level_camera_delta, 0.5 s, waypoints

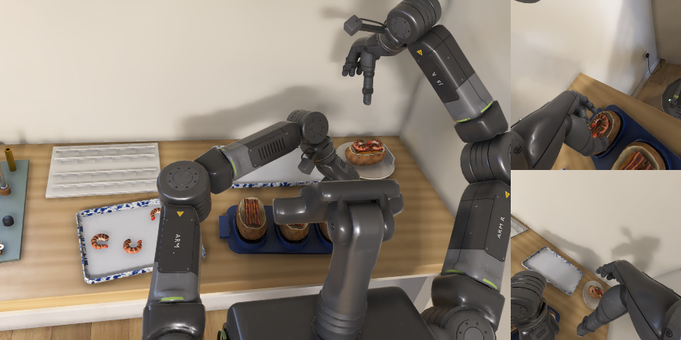R 275 506 929, 0 100 0, -20 0 98, 96, tips 15 -12 123, 21 106 124, 4 106 125, -13 107 122, -28 104 102. L 270 774 825, -1 100 0, -97 -1 22, 32, tips 15 -14 124, 15 -80 125, 6 -43 74, -10 -40 65, -21 -39 59. Base. Camera 1732, 7 63 77, 99 -11 0

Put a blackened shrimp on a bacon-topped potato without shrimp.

R499500500500500500500 L307496468499532499501t500501500i500500500m500500500r500500500l500500500 B500500500
